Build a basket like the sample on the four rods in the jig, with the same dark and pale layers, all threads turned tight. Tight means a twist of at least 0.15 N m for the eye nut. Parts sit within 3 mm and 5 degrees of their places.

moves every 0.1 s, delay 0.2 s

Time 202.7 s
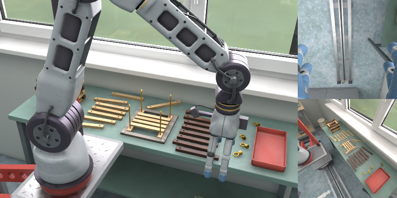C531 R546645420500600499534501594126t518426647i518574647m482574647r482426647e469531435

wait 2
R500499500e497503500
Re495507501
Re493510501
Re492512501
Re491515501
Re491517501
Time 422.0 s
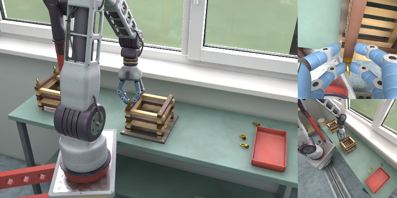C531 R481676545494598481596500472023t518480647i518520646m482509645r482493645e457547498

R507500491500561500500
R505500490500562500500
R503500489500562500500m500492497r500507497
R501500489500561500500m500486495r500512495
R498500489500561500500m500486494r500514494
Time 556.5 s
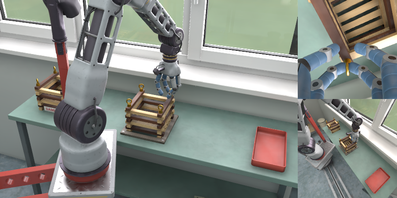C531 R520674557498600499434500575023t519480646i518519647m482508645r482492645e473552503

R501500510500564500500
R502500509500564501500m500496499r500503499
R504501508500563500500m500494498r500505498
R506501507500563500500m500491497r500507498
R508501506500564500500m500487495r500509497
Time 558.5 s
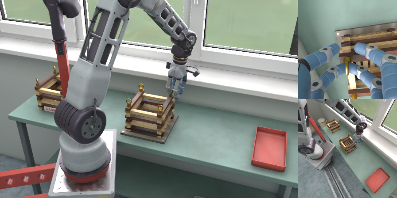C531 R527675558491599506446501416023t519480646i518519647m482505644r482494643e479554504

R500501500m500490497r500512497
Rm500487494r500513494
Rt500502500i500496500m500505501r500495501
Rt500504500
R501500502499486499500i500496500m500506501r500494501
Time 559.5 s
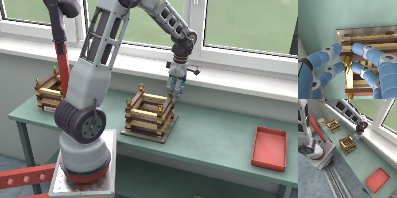C531 R528674559491600503472500404015t519484646i518515647m482514646r482485646e480554505

R495493509502437496500
R494495508503437496500m500499500
R492498506503436497500r500501500
R491499504502436498500
R490500502501437499500
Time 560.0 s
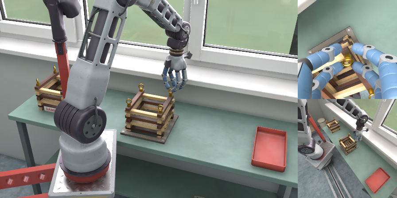C531 R527670564498600499574500433015t519484646i518515647m482516647r482484647e476554507

R490500500501437500500
R490500497500437500500
R491500496500436500500
R492500494500436500500
R494500493500436500500
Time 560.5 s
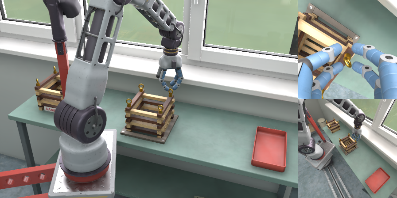C531 R522670565500600500593500536015t519484646i518515647m482515647r482485647e473552505

R495500491500437500500
R498500490500437500500
R500500490500437500500
R502500490500436500500
R504499491499436501500
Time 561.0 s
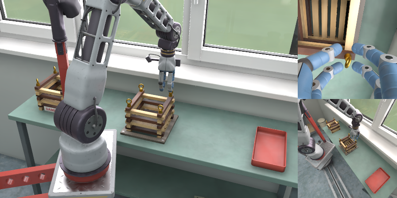C531 R519670561500600500509500600015t519484646i518515647m482515647r482485647e471551503

R506499493498436502500
R508500495496436503500
R509500496496436502500
R509501498496437501500
R509504500496437499500
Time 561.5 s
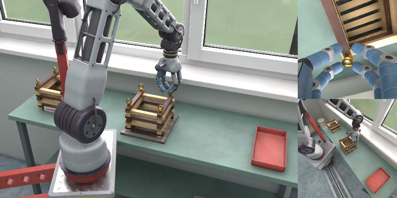C531 R521670557498600496414500552015t519484646i518515647m482515647r482485647e472551502

R509509503495436498500
R508512504495436497500
R505510504496450498500
R502505502498474499500
hold
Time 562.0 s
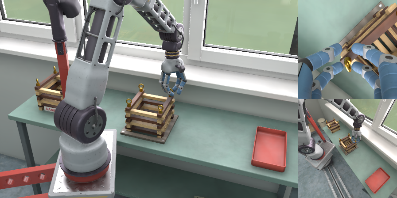C531 R526673557507599490416500446015t519484646i518515647m482515647r482485647e474553506

hold
R500500500501500500500
hold
hold
Rt500496501i500505500m500491499r500509499
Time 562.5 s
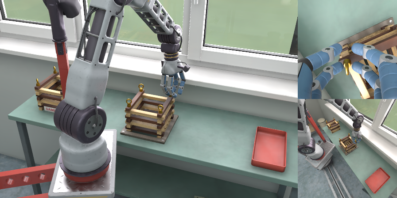C531 R527674557510599490431500428015t519484646i518515647m482515647r482485647e474553506

Rm500487496r500513496
Ri500504500
Rt500499500r500508497
Rm500492496r500513494
Rm500488494r500517492
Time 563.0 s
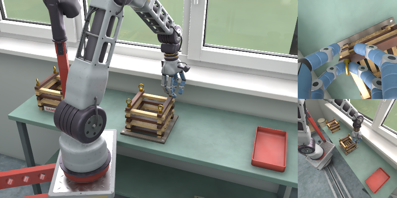C531 R527674557510599491431500428023t519481647i518519647m482508645r482492646e474553506

Rm500484492
Rm500483491
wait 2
R497501498501525501500
R494501496503549502500
R492501496504562502500
R492501497504564502500
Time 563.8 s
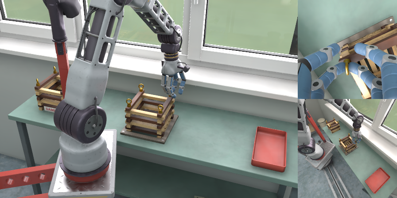C531 R526674557509599490423500436023t519481647i518519647m482508645r482492646e474553506

R491501500504564501500
R491501502504564500500
R492501504504564498500
R493501506504564498500
R494501508502563498500
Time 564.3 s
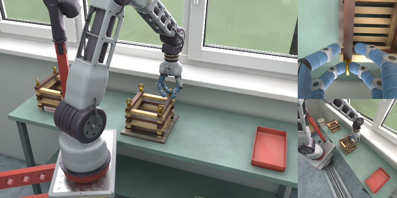C531 R521675556498600495408500540023t519481647i518520647m482508646r482492646e474552505

R496500509501563499500
R498500510500563499500
R501500510500564500500
R503500509500564500500
R505500508500564500500
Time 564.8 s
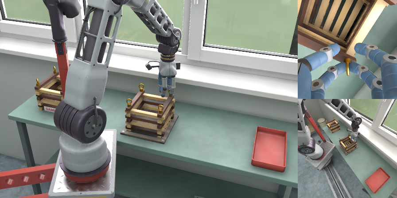C531 R519675560500600500494500600023t519481647i518520647m482508646r482492646e473552504

R506500507500564500500
R508500505500564501500
R509500503500563501500
R510501502500563500500
R510501499499564500500
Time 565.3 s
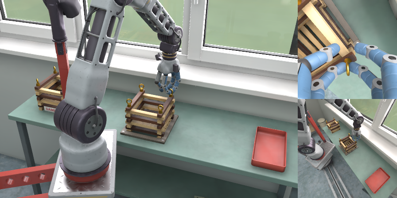C531 R521675565500600500587500549023t519481647i518520647m482508646r482492646e475553507

R509501497498564501500
R508501495498564502500
R507501493497564502500
R506501491497564503500
R505501490498564504500
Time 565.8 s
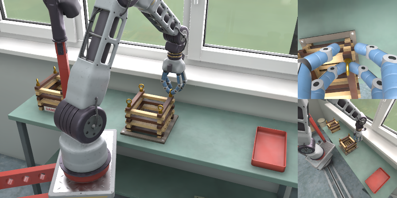C531 R526675565499600499583501444023t519481647i518520647m482508646r482492646e478555508

R502501489499564505500
R500501488499563505500
R497501489500563505500
R495501490501560504500
R496501494501539503500
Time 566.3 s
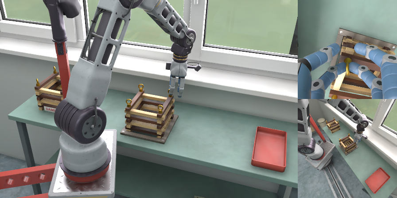C531 R528675560492600502486501401023t519481647i518520647m482508646r482492646e480555506

R498500498501516501500
hold
R499500501500500500500
hold
hold
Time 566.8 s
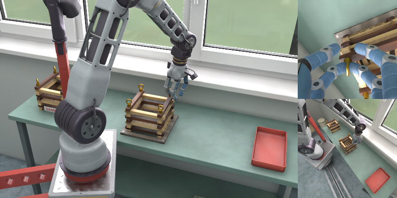C531 R527676557492599508434501425023t519481647i518520647m482508646r482492646e479553503

R499500500t500504500i500496500m500502501r500498501
R499500501500495500500m500507501r500492501
R501498504499475499500i500496500m500509501r500490501
R503495508498452497500m500507501r500492501
R502492510499439496500m500502500r500497500
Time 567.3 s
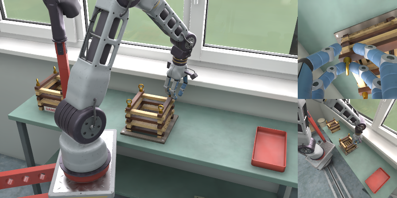C531 R527675558491599507438500421016t519484647i518517647m482511646r482489646e479553503

R500490511500437496500
R498491510501437496500r500501500
R496492510501436496500
R494494508502436496500
R493497507503437497500
